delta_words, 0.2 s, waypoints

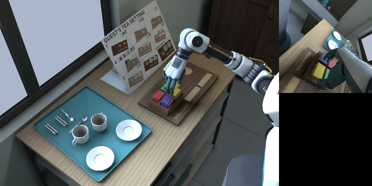R 142 946 935, -2 100 1, -59 0 -80, 61, tips 15 8 124, 24 85 125, 6 85 125, -10 40 65, -22 39 59. Base. Camera 1061, -1 72 69, 100 1 0

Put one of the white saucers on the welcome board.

R up 14 away 1 tipaway 0 open 1t500499500i500500500m500500500r500500500l500500500 B500500500
